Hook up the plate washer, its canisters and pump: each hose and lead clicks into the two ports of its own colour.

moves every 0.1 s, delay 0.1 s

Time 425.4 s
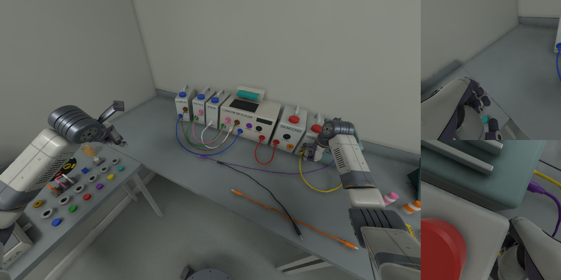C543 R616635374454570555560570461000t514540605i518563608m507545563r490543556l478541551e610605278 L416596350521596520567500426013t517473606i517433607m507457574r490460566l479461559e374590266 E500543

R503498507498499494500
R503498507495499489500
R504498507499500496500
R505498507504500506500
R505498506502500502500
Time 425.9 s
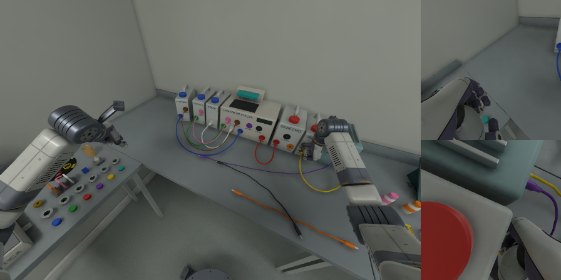C543 R617635374458574552564565459000t514540605i518563608m507545563r490543556l478541551e610604281 L416596350521596520567500426013t517473606i517433607m507457574r490460566l479461559e375590266 E500543

R504498507498500494500
R504498507500500497500
R504498506505499507500
R502498501505499508500
R500498497
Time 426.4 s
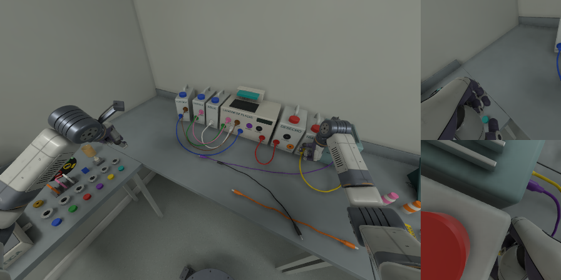C543 R616635374455571554561569461000t514540605i518563608m507545563r490543556l478541551e610605279 L416596350521596520567500426013t517473606i517433607m507457574r490460566l479461559e375590266 E500543

R499498497501500501500
hold
hold
hold
hold
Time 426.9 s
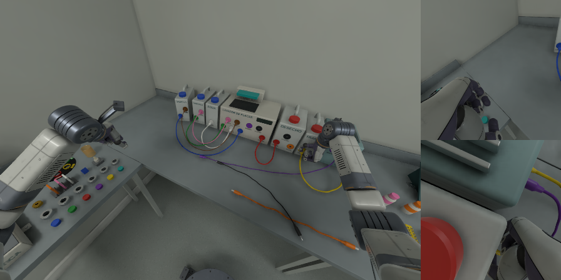C543 R616635373453569555560571462000t516540605i518563608m507545563r490543556l478541551e610606277 L416596349521596520567500426013t517473606i517433607m507457574r490460566l479461559e374590266 E500543

R500499500
hold
hold
hold
R500500500
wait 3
Rt504519485i505474484
R500499499t501506496i501491497
R500498498t500499500i500501500
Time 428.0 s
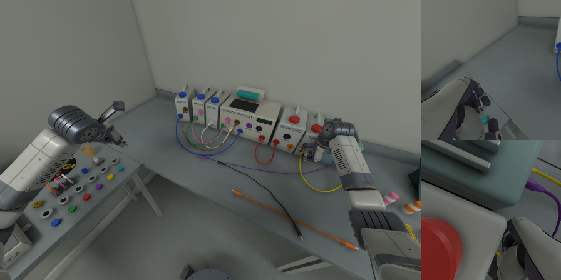C543 R616635373453569555560571462000t516540605i518562608m507545563r490543556l478541551e610606277 L416596349521596520567500426013t517473606i517433607m507457574r490460566l479461559e374590266 E500543

Rt500497500i499504500
Rt500495500i499506500m500500501
Rt501488502i499507499m500499505r500499502l500499501
R500500500t501490502m500500506r500498506l501498505
Rt501494500i500499499m500500506r500498505l500499504
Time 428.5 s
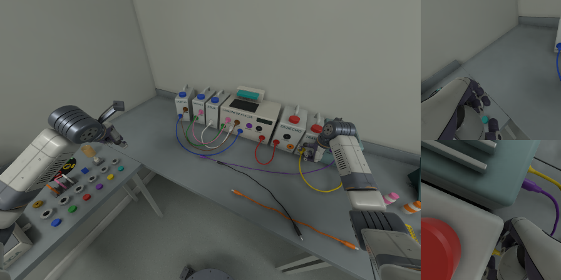C543 R616634372453569555560571462011t516531607i517569608m507544566r490542557l478541551e610606277 L416596350521596520567500426013t517473606i517433607m507457574r490460566l479461559e374590266 E500543

Rt501499499m500500506r500498504l501499506
Rm500499505r500498504
Rl501499504
Rr500500502l500500502
R501499499m499500501r500501502
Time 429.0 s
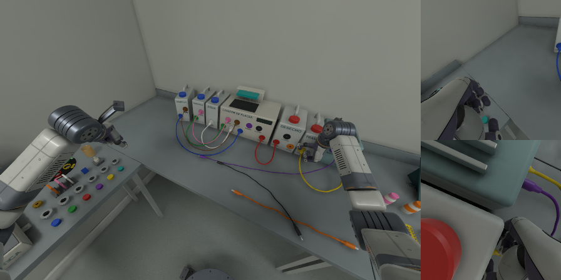C543 R616634372453569555560571462013t517528606i517567607m507543573r490539564l479539559e610606277 L416596349521596520567500426013t517473606i517433607m507457574r490460566l479461559e374590266 E500543

R501496495500499500500
R501491490
R500484483499496499500
R497479477499493497500
R490475473498489495500e517494483
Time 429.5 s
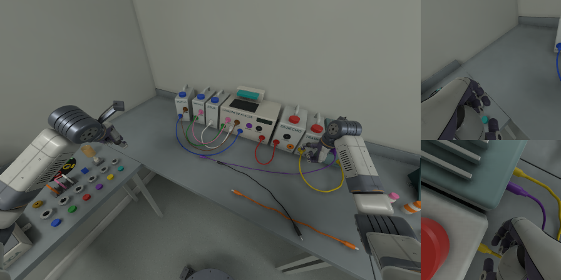C543 R616630368452570553562570464013t517528606i517567607m506543574r490540566l478539559e612606274 L416596349521596520567500426013t517473606i517433607m507457574r490460566l479461559e374590266 E500543

R481475474498486494500e522486483
R472478479498483493500e523479488
R464483486498482493500e519477496
R457489495498481493500e514476505
R454494501499481493500e505482514
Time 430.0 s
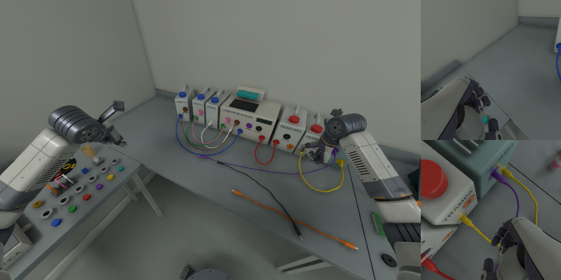C543 R603619357449577538577560480013t517528606i517567607m506543574r490540566l478539559e622599268 L416596350521596520567500426013t517473606i517433607m507457574r490460566l479461559e374590266 E500543

R453497505499481493500e498487519
R451498507500481492500e491492523
R451499508501481492500e485497525
R451500508501482492500e481502525
R452500508502482493500
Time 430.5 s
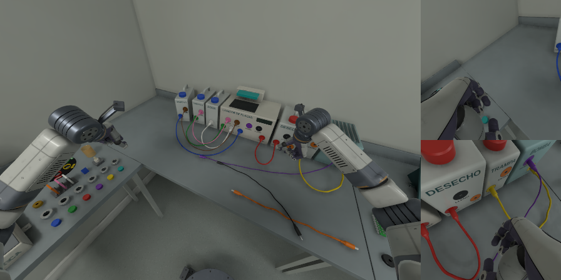C543 R579619359451584521587549507013t517528606i517567607m506543574r490540566l478539559e620593277 L416596349521596520567500426013t517473606i517433607m507457574r490460566l479461559e374590266 E500543

R451499508502482493500
R451499508503482493500
R451499508503482493500
R452500507504481493500
R451500507504481493500
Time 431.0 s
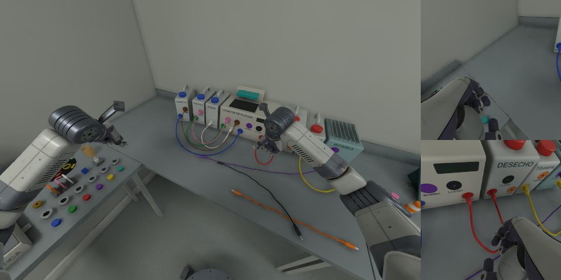C543 R554618362457590510586536537013t517528606i517567607m506543574r490540566l478539559e608595290 L416596349521596520567500426013t517473606i517433607m507457574r490460566l479461559e374590266 E500543

R451500507505482494500e476498520
R451500507505482494500
R451500507506482494500
R450500507506481495500
R451500507506481495500
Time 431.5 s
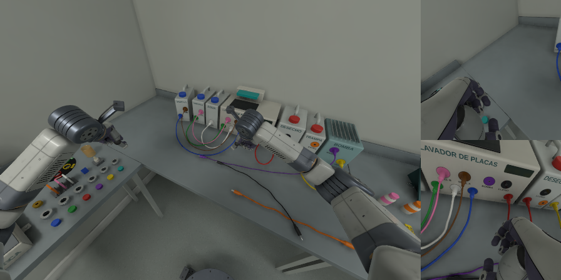C543 R530619365465594506572523565013t517528606i517567607m506543574r490540566l478539559e595594300 L416596349521596520567500426013t517473606i517433607m507457574r490460566l479461559e374590266 E500543

R452500507507482496500e475496514
R453503506507482496500e476496512
R454506506507482496500e477498509
R459513505507482497500e479507503
R465520504507483498500e484512499
